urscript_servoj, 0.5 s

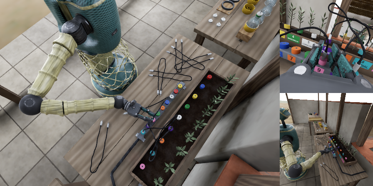R joints 95 75 61 123 -36 46 121, 774 -363 88, 99 16 1, 16 -99 0, 26. Torso joints 520. Camera 931 -605 1100, -28 30 -91, 81 59 -5
servoj([1.6633, 1.3163, 1.0563, 2.1530, -0.6322, 0.7948, 2.1130])
rq_move(195)
set_torso([0.520])

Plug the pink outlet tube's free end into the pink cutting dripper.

servoj([1.7114, 1.4732, 1.0323, 2.2969, -0.5935, 0.7341, 2.0027])
